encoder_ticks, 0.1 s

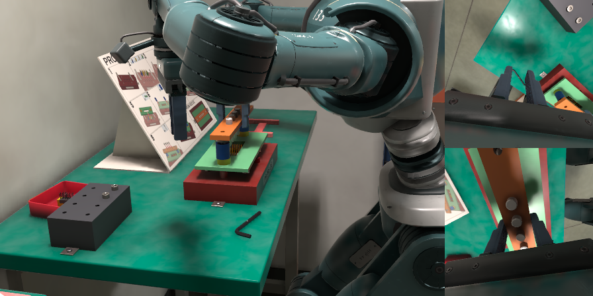R joints 91 25 -86 124 94 -93 9, 309 -41 129, 0 0 -100, -100 -1 0, 40. L joints 112 68 -93 130 -73 98 90, 328 253 201, 0 1 -100, 45 -89 0, 24. Torso joints 338. Base. Camera 38 1051 456, 25 -91 -32, -97 -25 -3
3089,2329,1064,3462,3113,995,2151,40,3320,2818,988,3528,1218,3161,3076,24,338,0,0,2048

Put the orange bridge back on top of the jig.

3088,2329,1063,3462,3111,996,2151,52,3333,2813,999,3519,1237,3176,3076,24,338,0,0,2048
